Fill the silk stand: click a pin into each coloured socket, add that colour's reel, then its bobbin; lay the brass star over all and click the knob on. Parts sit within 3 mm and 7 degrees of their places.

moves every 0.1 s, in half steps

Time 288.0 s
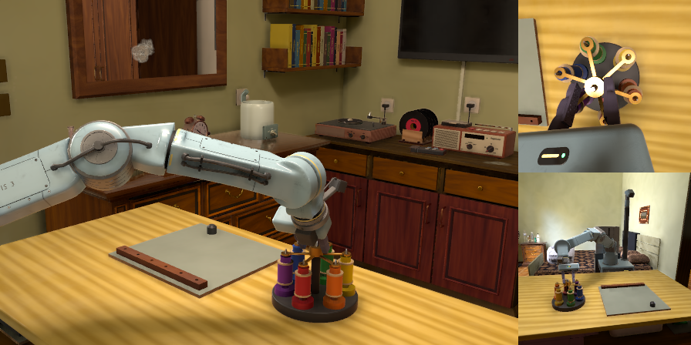C514 R532604507530581550586499449037e436552476

hold
R501492502
R501480502
R495456508
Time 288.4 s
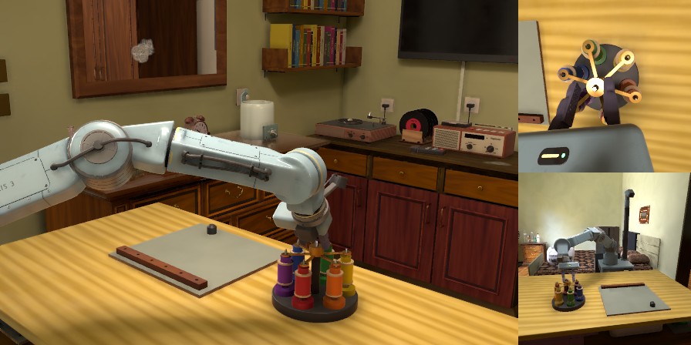C514 R532601508530581550586499449037e436552475

R487440520500500500504
R467452549498498501500
R450480577
R440506591498498501500
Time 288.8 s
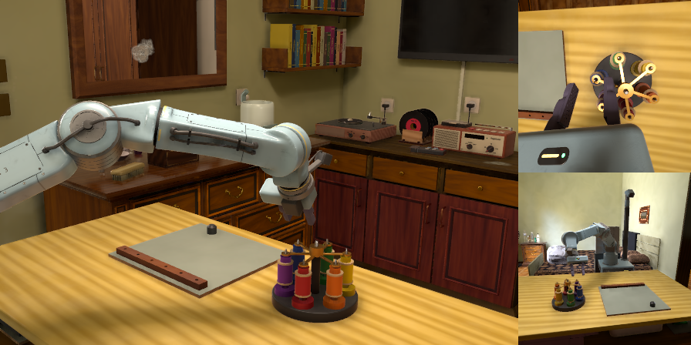C514 R524593520529582549587500450041e431545481

R438522592498496501500
R440532591497496502500
R440532591497496502500
R440532591
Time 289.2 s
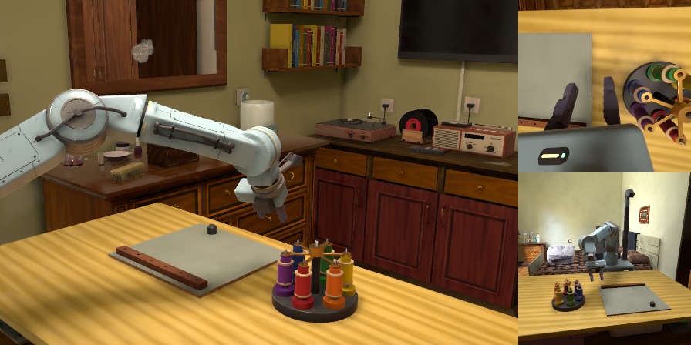C514 R512599538527583549588500452041e421541494

R441532590498498501500
R440534591497496502500
R438534592497496502500
R438530589498496501500
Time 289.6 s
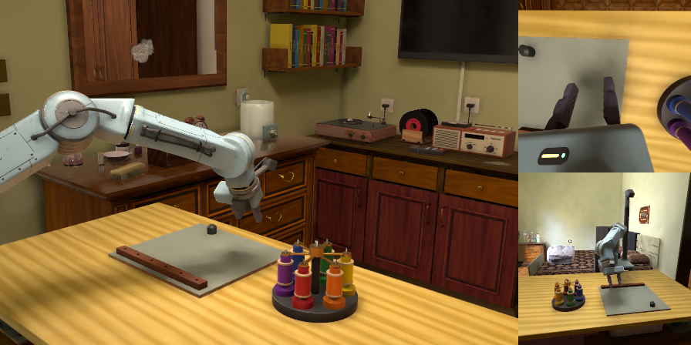C514 R497607560524585547589500455041e413543505

R440530591498496501500
R440532591498496501500
R440534591498496501500
R438532592497496502500
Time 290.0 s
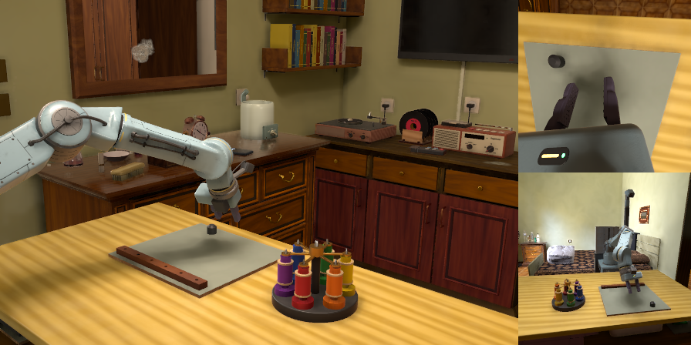C514 R486613577522585547590500457041e405549515

R440530588
R450526575498498501500
R461522558
R477514534500498500500
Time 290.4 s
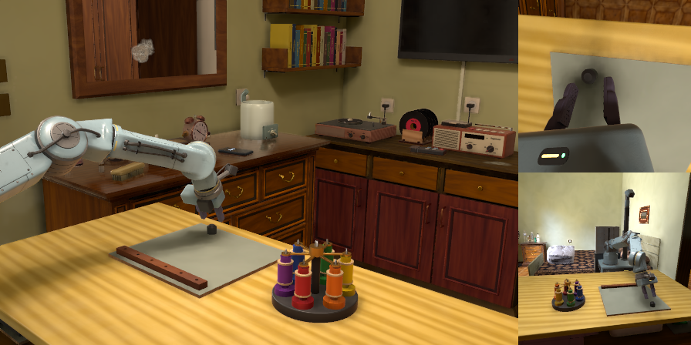C514 R474619594521587545591500458041e400558523

R490504514
R498500504
hold
hold
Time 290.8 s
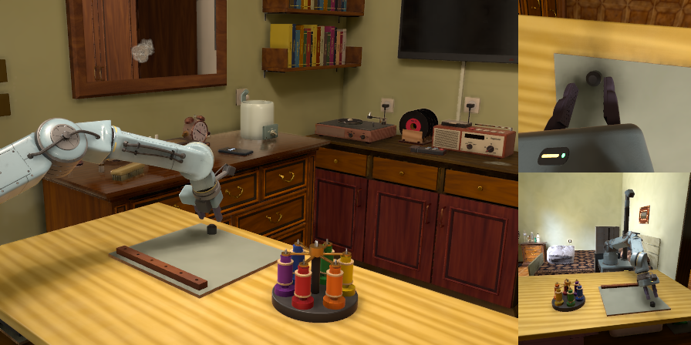C514 R473620595521587546591500459041e399559524

hold
hold
R500514507500500500496
R498530515498500501493
R498540515
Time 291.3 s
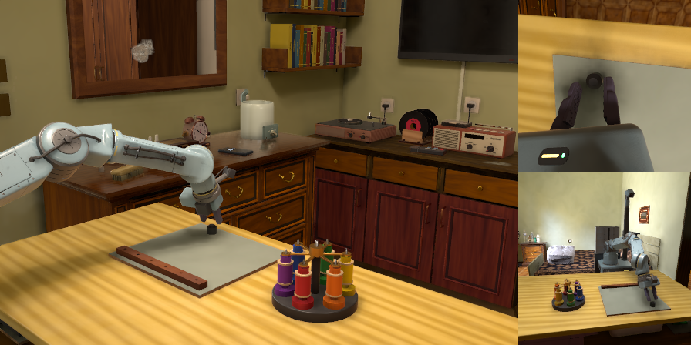C514 R473623597520587545591500459034e400562524

R497534507
R496520500
R494512502
hold
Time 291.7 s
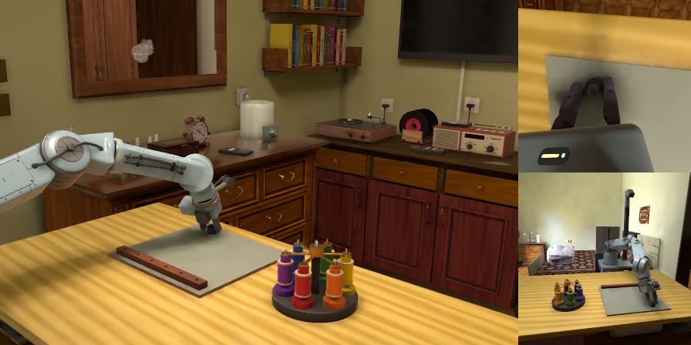C514 R472628598520587545591500459034e400565525

hold
R498500501500500500482
hold
hold
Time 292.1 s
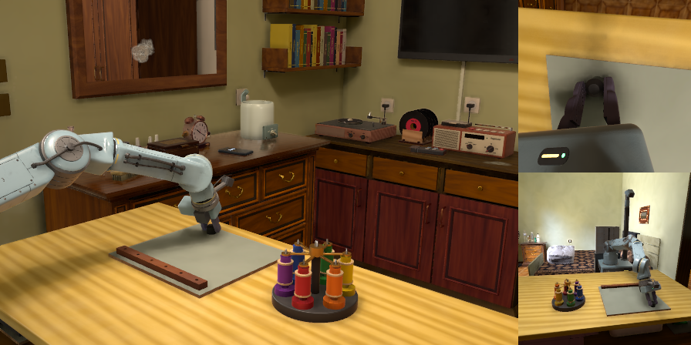C514 R472628598520587545591500459027e400565525

hold
hold
hold
hold
hold
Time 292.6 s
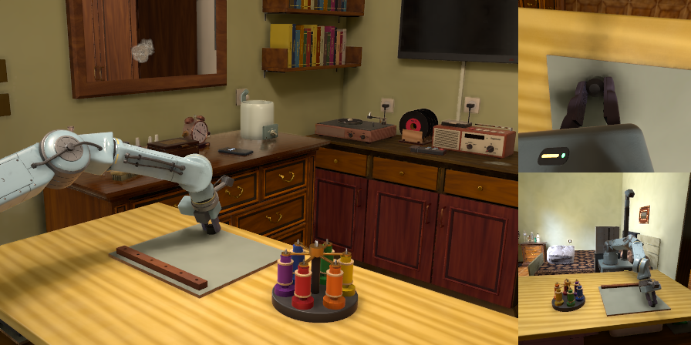C514 R472628598520587545591500459024e400565525

R502486499
R504474495
R516470473500504500500e497476495
R531476449500508500500
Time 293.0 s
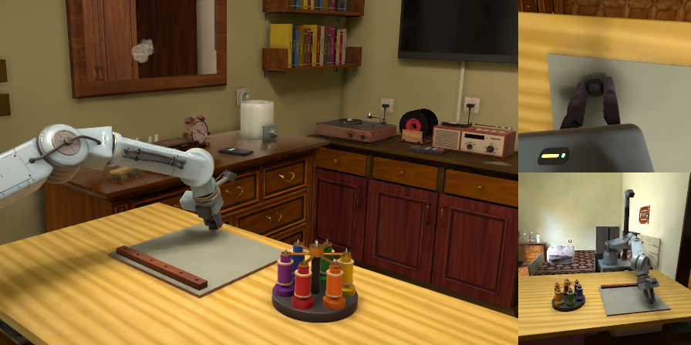C514 R474623594521587545590500457024e400562525

R543474427500510500500
R552472414500510500500
R555470408500512500500
R556470409500512500500
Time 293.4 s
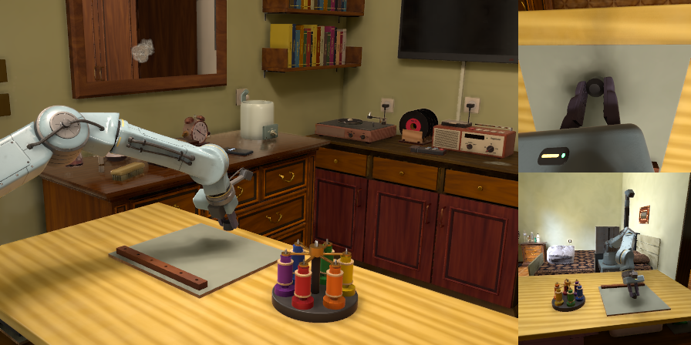C514 R484618578524587543587500451024e403552519

R553470412500512500500
R552472410500512500500
R553470412500512500500
R555470408498512501500
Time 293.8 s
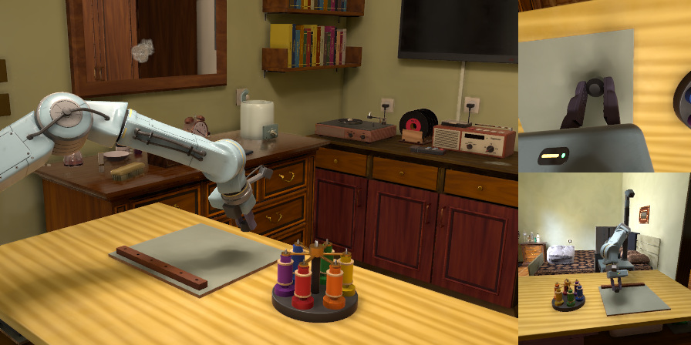C514 R497610556529587541582500442024e408545511

R555470408498512501500
R553472412500512500500
R554470411500512500500
R554470411500512500500
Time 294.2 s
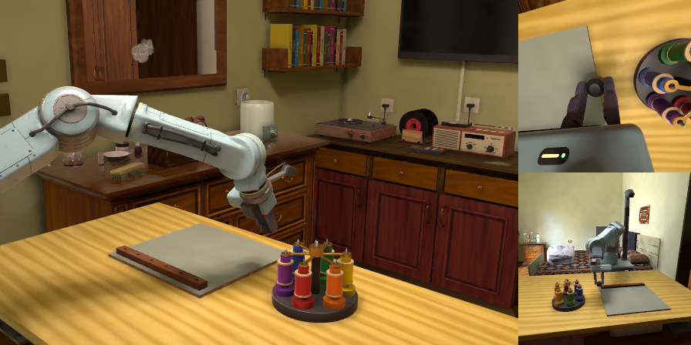C514 R509604537532587538576500435024e415541502

R553470409500512500500
R552472410500512500500
R554470411500512500500
R554472413500512500500
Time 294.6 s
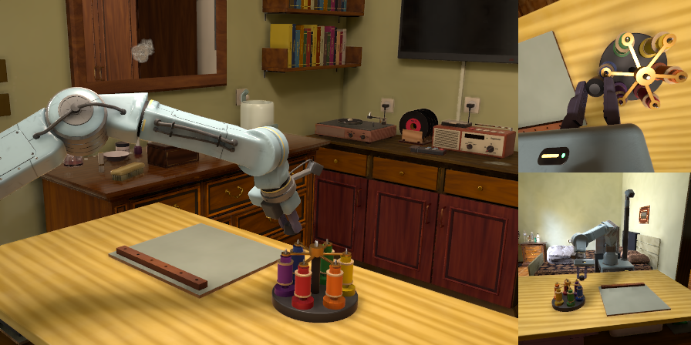C514 R521598517535587535570501428024e422540492

R542476425499510498500
R531482445499508498500
R520488468
R509498485
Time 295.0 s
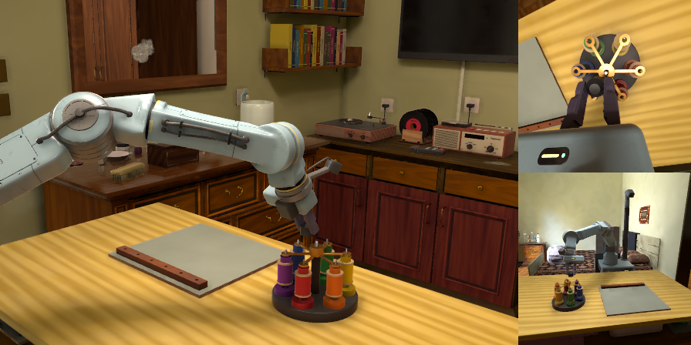C514 R527594507537587533566500425024e427542485

R502500496
hold
hold
hold
R518508503501500502500
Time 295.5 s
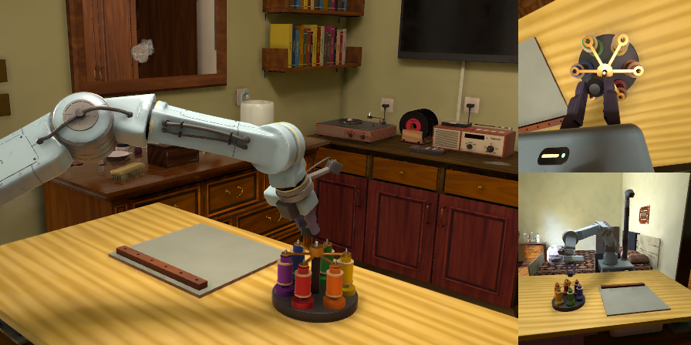C514 R527594506537587533566500425024e427542485

R533518503
R526524500
R507518500
R498520501
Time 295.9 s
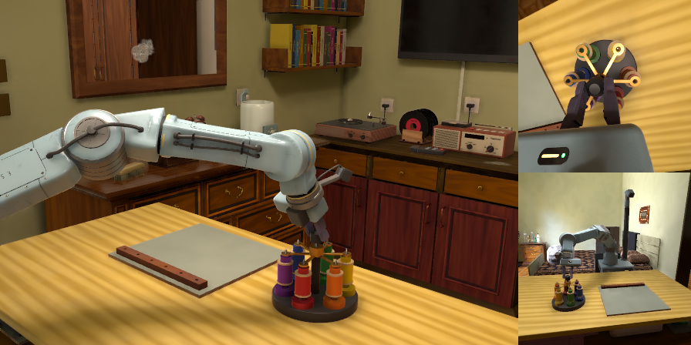C514 R531598507537587533566500425024e432549482

R500530500
R501532502
R500538500
R500540500
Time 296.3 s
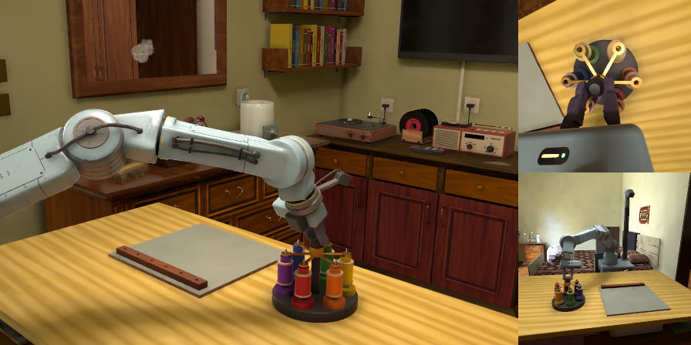C514 R531600507538586534566500425024e432548483

hold
hold
R501546502
R501554502
hold
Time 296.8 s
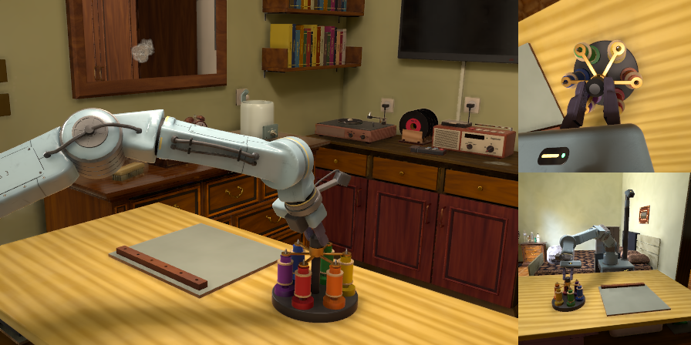C514 R531600507539585535566501425024e432548482

hold
hold
R499526503
R499502503
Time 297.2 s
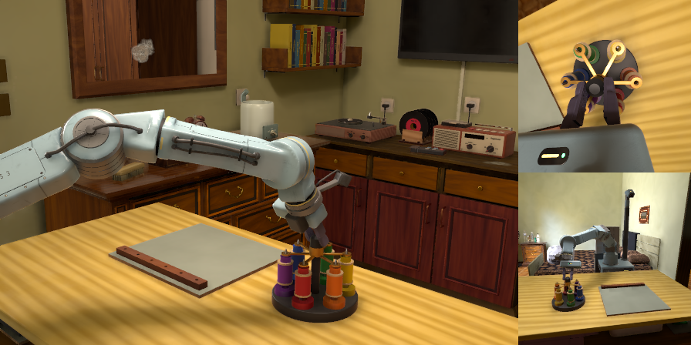C514 R532600507538586534566500425024e432548482

R499496503
hold
hold
R500500500
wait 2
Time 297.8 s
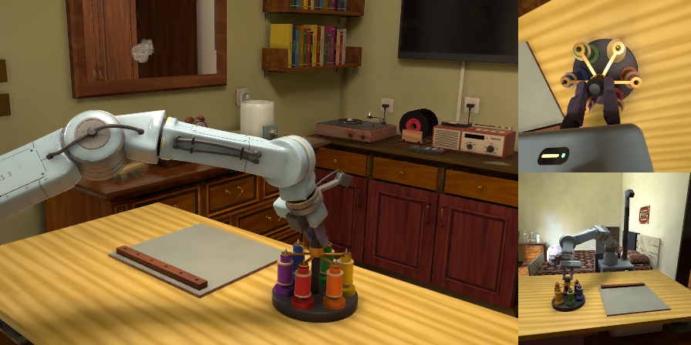C514 R532600507537587533566500425024e432549482

hold
R500500500500500500510
hold
hold
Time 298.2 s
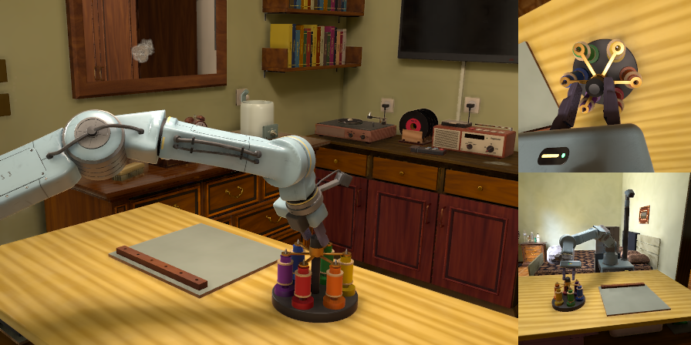C514 R532600506537587533566500425034e432549482

hold
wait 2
R500490500
R502476499500500500525
R502454499
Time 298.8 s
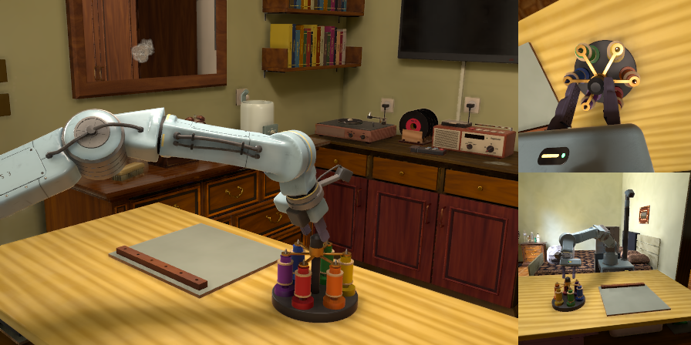C514 R532596506537587533566500425043e432548482

R498440497
R475434490
R448436481
R434446478
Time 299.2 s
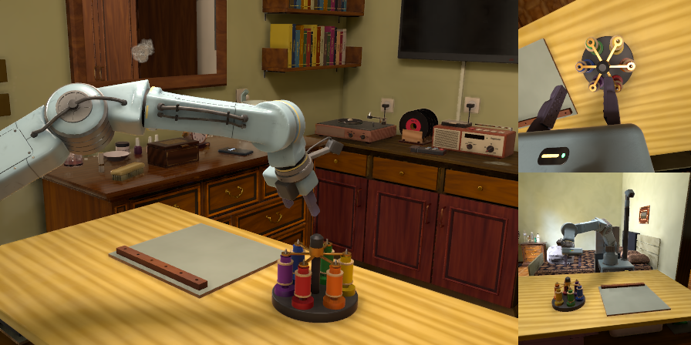C514 R524583504537587533566500425059e426538482

R438468478
R463488486
hold
R502502499
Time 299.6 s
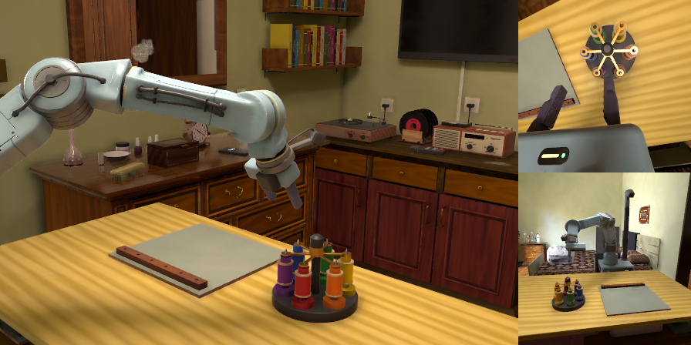C514 R518580501537587533567500425059e418527483

hold
hold
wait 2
R503500501
hold
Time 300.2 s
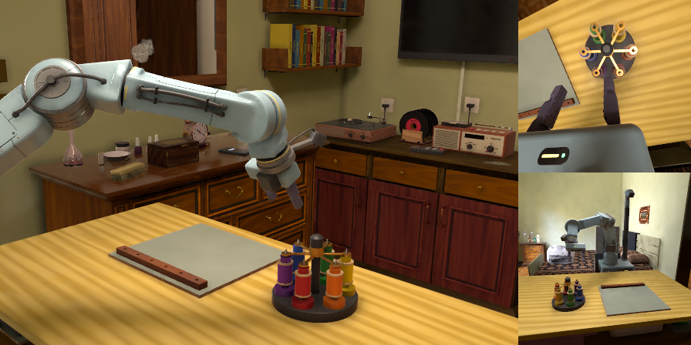C514 R518580501537587533566500425059e418528483

hold
hold
hold
hold
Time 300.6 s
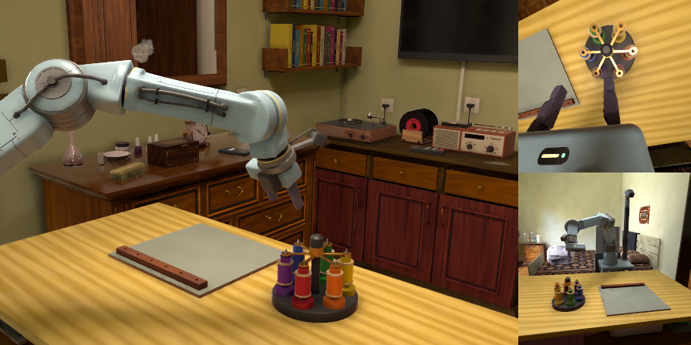C514 R518580501537587533566500425059e418528483

hold
hold
hold
hold
